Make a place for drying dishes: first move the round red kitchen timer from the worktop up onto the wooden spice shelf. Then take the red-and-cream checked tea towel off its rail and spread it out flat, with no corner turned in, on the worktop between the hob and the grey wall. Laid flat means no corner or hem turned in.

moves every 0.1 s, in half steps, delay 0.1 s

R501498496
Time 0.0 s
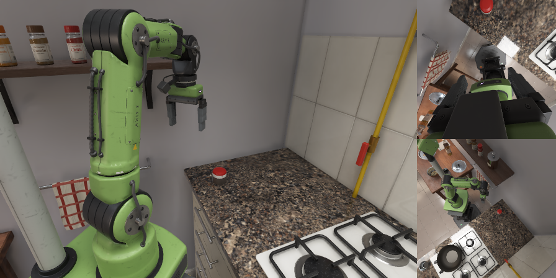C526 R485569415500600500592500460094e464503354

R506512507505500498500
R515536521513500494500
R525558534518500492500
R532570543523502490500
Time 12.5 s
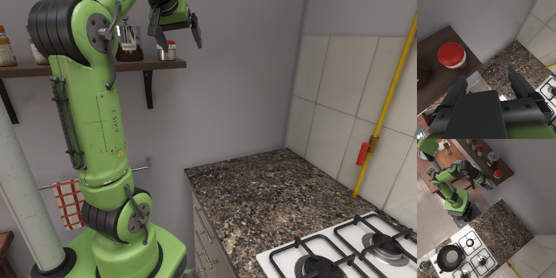C526 R489511430524573564597483483094e456501339

R609532481491504479500
R597548485490496481500
R564570495492484488500
R528586505494472498500
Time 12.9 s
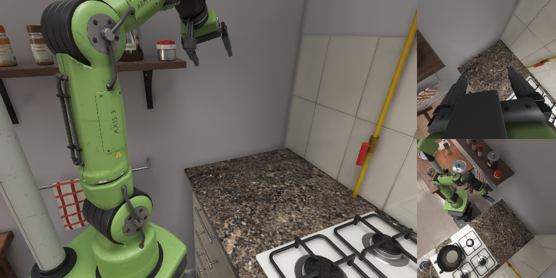C526 R508522428531573561595470488094e458501340

R492588510498466506500
R470582512498464510500
R461578512497462512500
R460578514497462512500
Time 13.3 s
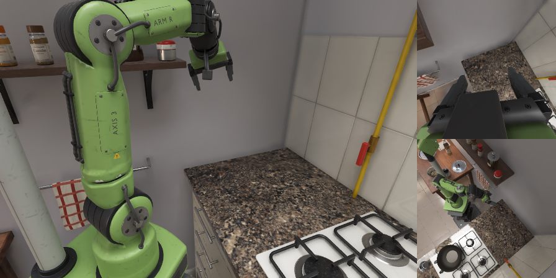C526 R505539431513575565596474511094e460501341

R460578514497464512500
R461578512497464512500
R461578512497464512500
R461576512497464512500
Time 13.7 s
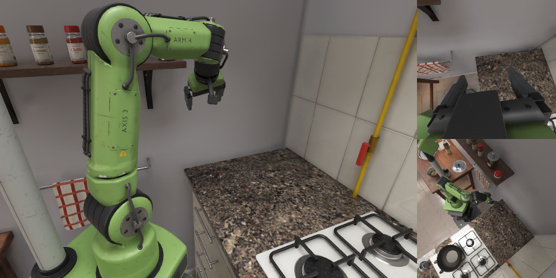C526 R495558434486577563590484540094e468502349

R461576510497464512500
R461576510497464512500
R462576509497464512500
R462576509497464512500
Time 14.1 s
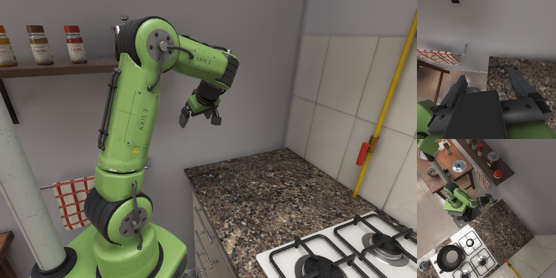C526 R487575437463576554577492563094e478507360

R460576508497464512500
R457574506497464512500
R447572498497464514500
R436572492497464514496
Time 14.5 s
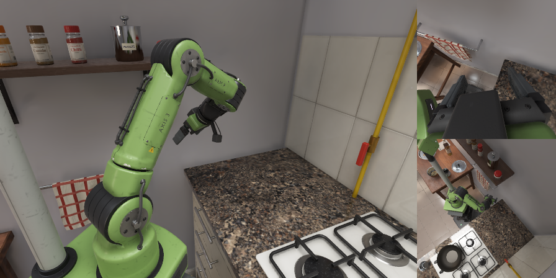C526 R479590439446573542560499580094e486514370

R422566484496468516500
R411560475496470516492
R406548467496474516500
R403540461494478515496
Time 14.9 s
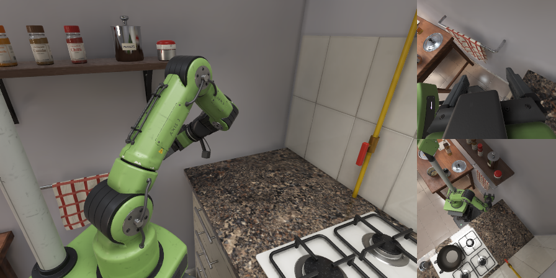C526 R459606435428565523537508593086e490524384

R400530458494484515500
R399524456494486515496
R397522455494486515500
R399522456495486513496
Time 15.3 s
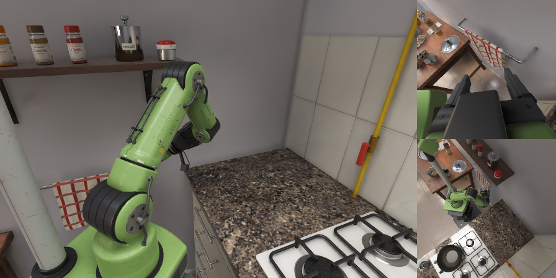C526 R437612426419557511524516596078e485528390

R402520454495488513500
R400520454494488515496
R400520454494486515500
R402520454495486513496
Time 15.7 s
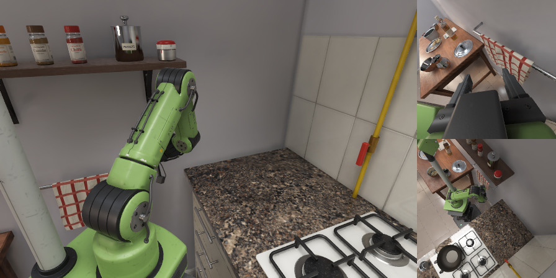C526 R415617417413549501513522597070e479534399

R402522454495486513500
R407520457495488513500
R445510471496494509500
R483500489
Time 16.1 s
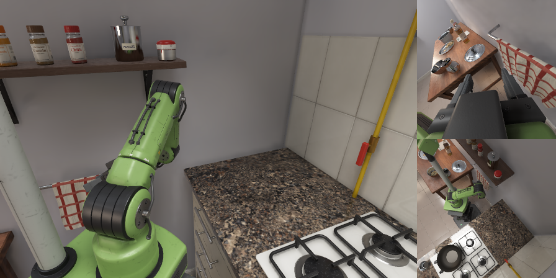C526 R396622409409541492503526596066e471543407

R503496497500500500500
hold
hold
hold
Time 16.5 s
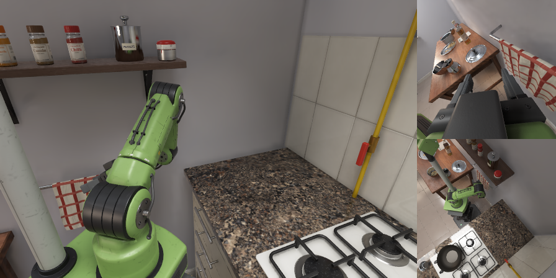C526 R396622409409541492503526596066e471543407

hold
R501498498
R500498500
hold
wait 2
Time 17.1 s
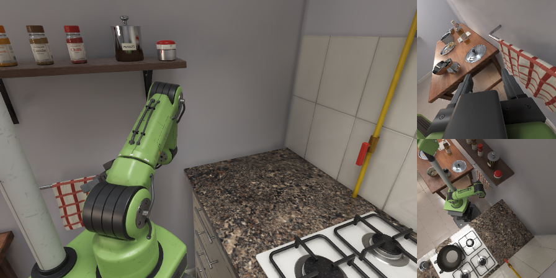C526 R396622409409541492503526596066e471543407

R501500496
R501506496e497508501
R501514498e496516500
R501522498e498526499
R501530498e501534498
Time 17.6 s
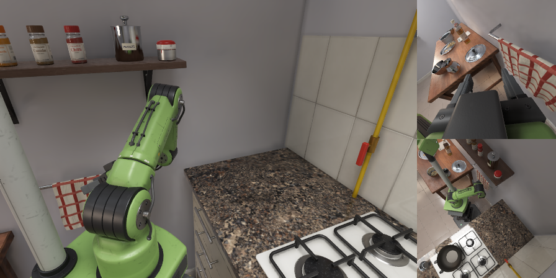C526 R396624409409541492503526596066e471545407

R501538496e501540498
R501544496e500546500
R501548498e500552504
R501546498e500550504
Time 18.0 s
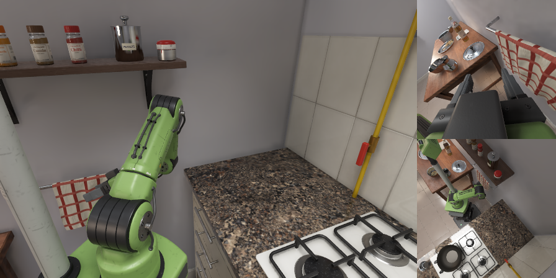C526 R396634409409541492503526596066e471557408

R501540498e499544502
R501538496e500540500
R501534496e499536497
R501538498e500542500
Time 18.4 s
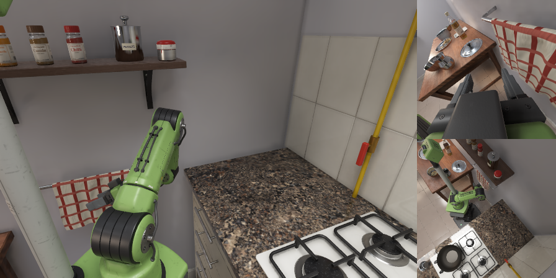C526 R396644409409541492503526596066e471566408

R501538498e500542500
R501540498e500542500
R501540496e500544500
R501538496e500542500
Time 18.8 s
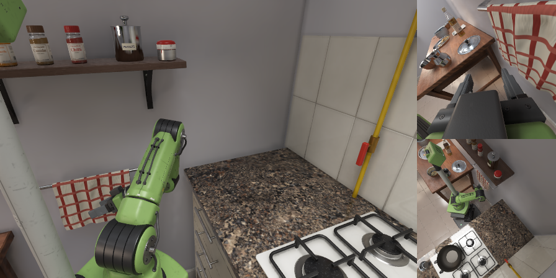C526 R396651410409541492503526596066e471573408

R501536498e500538500
R501536498e500538500
R501536498e500540500
R501536498e498538499
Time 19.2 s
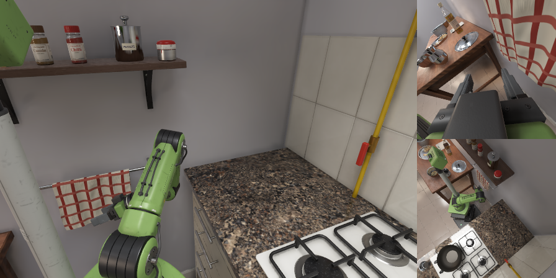C526 R396661409409541492503526596066e471584408

R501538498e500540500
R501538496e500540500
R501538496e500542500
R501540498e500542500
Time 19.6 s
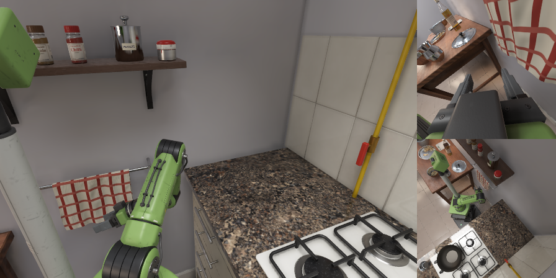C526 R396669409409541492503526596066e471590408

R501540498e500544500
R501540498e500544500
R501540498e500544500
R501540498e500542500
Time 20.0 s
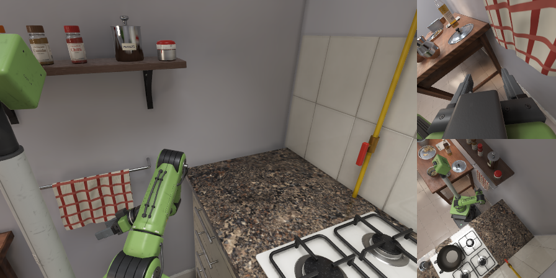C526 R396679409409541492503526596066e471602408

R501540498e500542500
R501540498e500542500
R501538498e498540499
R501532496e499536497
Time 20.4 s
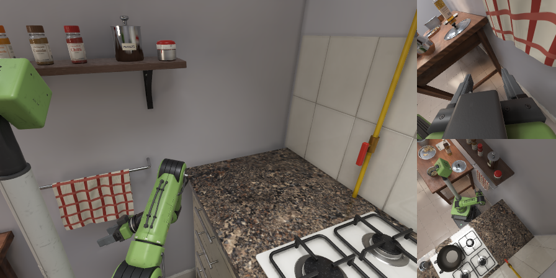C526 R396689409409541492503526596066e471611408

R501524496e498528495
R501516498e500520496
R501508498
R501502498
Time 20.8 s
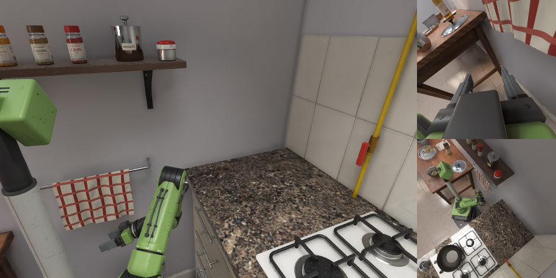C526 R396694409409541492503526596066e471615407

hold
hold
hold
R477514515507498514500
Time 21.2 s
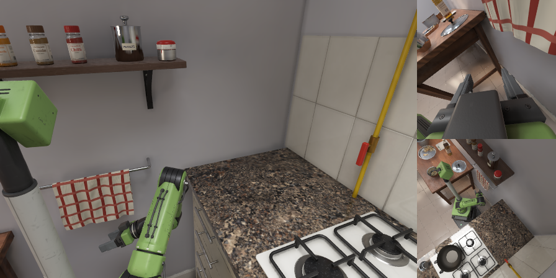C526 R396694409409541492503526596066e471615407

R453528531516496526500
R444532538520494532500
R445530536522494532500
R447530535519496533500
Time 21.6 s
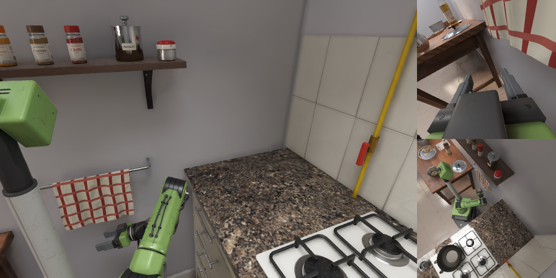C526 R387700416404525492495515599066e470631414

R452526535516498535497
R461514534514498536497
R472502532511500537500
R486490529505502536495e512610486
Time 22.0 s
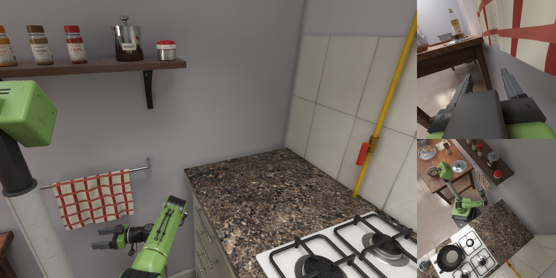C526 R377704424400501490490503599066e468656417

R498480527500502539500e520608476
R505474526498502538497e516604470
R505470526497502535490e503596467
R506460524497502529500
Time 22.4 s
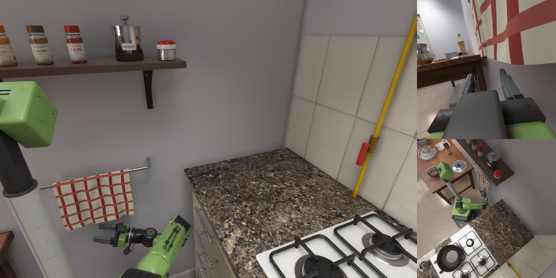C526 R377699431405471492491500600051e471684411

R502452518499502519494
R496452509500502506500
R494458504501500498497
R496470500500500496500
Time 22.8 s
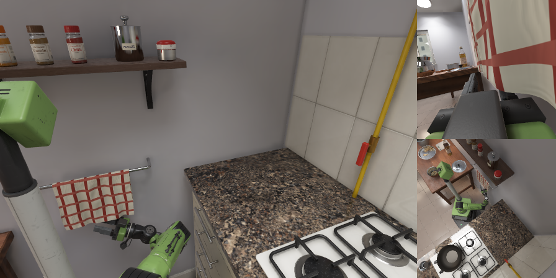C526 R376690434407464492492500600042e470682412

R498480499500500496500
R499488497
hold
hold
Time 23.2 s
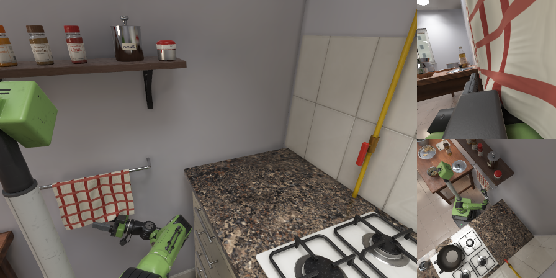C526 R376688434406466493492500600042e471678413

R501498498502500501482
hold
R501496498
hold
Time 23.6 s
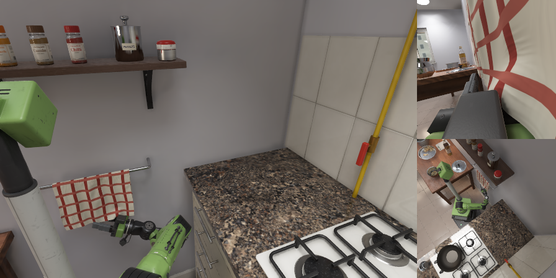C526 R376688434406466492492500600036e471678413

hold
hold
R501498498500500500486
hold
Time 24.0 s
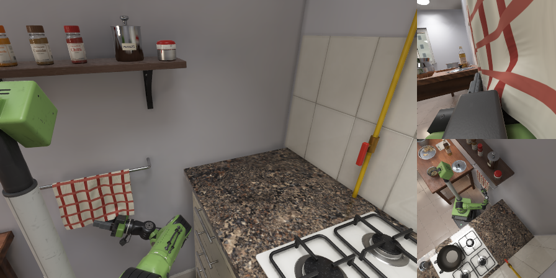C526 R376688434406466492492500600010e471678413

R501498496500500500497
R501498496500500500495
R501498498500500500503
R501498498500500500495
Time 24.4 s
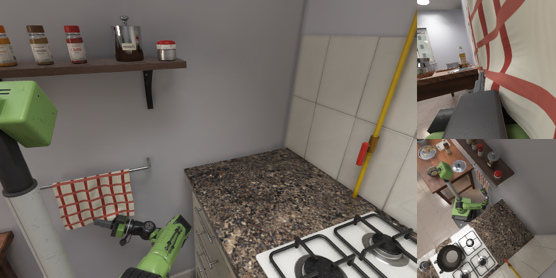C526 R376688434406466492492500600006e471678413

R501496498
hold
hold
hold
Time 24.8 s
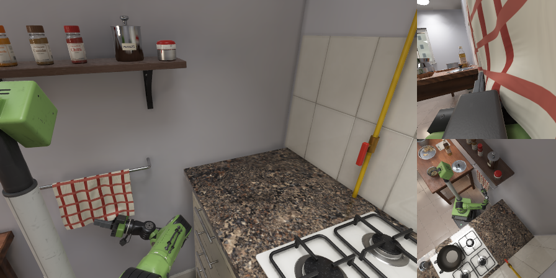C526 R376688434406466492492500600006e471678413

hold
hold
hold
hold
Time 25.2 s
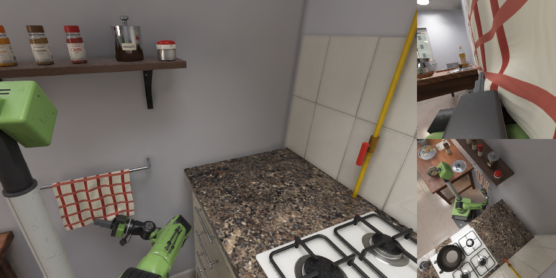C526 R376688434406466492492500600006e471678413

hold
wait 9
R493488484498498499500
R487476469494494500500
R479468455490492498500
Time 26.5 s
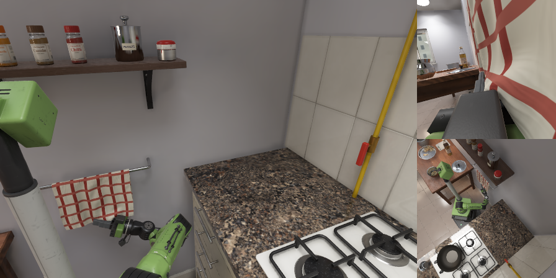C526 R374685431406466492490502599006e471675414

R475462445488490497500
R471456437486486497500
R468450429484484498500
R467448427484486498500
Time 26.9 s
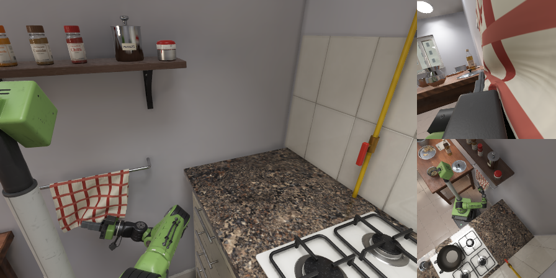C526 R369678420407466488483512598006e470668416

R467452431484486496500
R481470456
hold
R501496498499498502500
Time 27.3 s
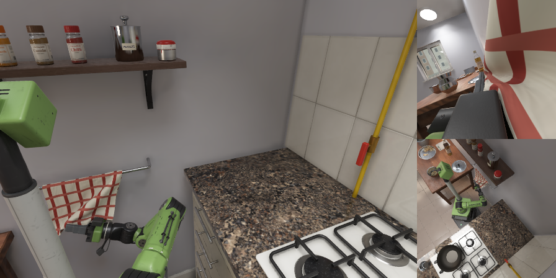C526 R363671409407467484476520595006e466659417

hold
hold
hold
hold
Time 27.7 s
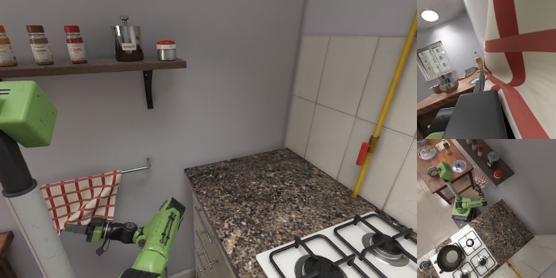C526 R363671409407466483475521595006e466660417

R503494499
R501482496e502484501
R501468496e502470501
R501456498e500460500
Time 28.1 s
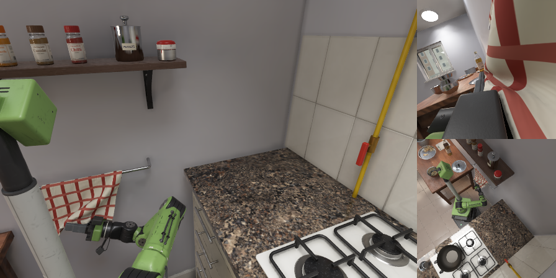C526 R363667409407466483475521595006e466656417

R501448498e502452501
R501444498e502448501
R501448496e500450500
R501454496e500456500
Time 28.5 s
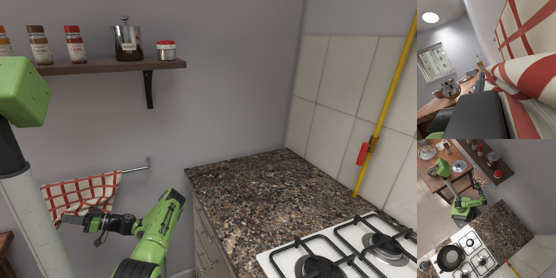C526 R363656409407466483475521595006e466645418

R501454498e500456500
R501452498e500454500
R501450496e500454500
R501454496e500456500
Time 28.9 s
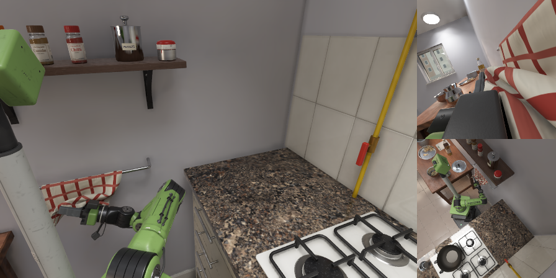C526 R363647409407466483475521595006e466638418

R501454498e498456499
R499454497e498456499
R499460497e498462499
R501472496e498474499
